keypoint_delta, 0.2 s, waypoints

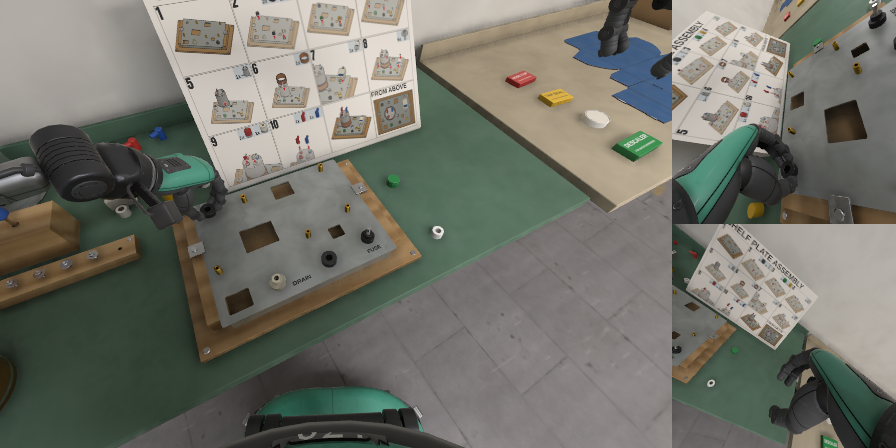R 311 133 309, 3 100 -1, -37 2 93, 36, tips 15 21 125, 24 72 125, 7 72 125, -10 40 66, -21 39 59. L -232 406 321, -13 99 8, -55 0 -84, 18, tips 16 -29 124, 24 -62 125, 7 -61 125, -10 -43 56, -22 -42 51. Base. Head -2 47. Camera 471, 0 82 58, 100 -1 0

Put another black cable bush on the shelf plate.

R500500499503500497498501505t500500500i500500500m500500500r500500500l501500500 L501500499510500510494500486t501488497i499506498m500506498r500500500l501501501 B500500500 E498500
